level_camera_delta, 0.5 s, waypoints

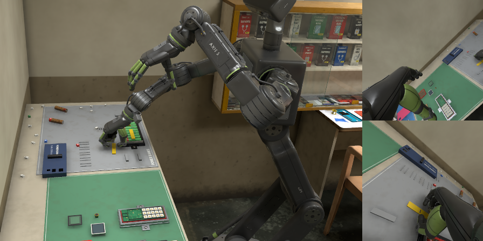R -209 834 1479, 0 100 1, -99 0 -15, 14, tips 17 27 106, 17 67 108, 6 44 74, -10 40 66, -21 39 59. L -48 429 1135, 0 100 0, 100 0 7, 96, tips 15 12 123, 21 -106 124, 4 -106 125, -13 -107 122, -28 -104 102. Base. Camera 840, 3 43 90, 100 -7 0

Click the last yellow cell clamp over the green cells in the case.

R501513500500500500494t500504500i500495500m501500500r500500500l500501499 L500500500 B500500500
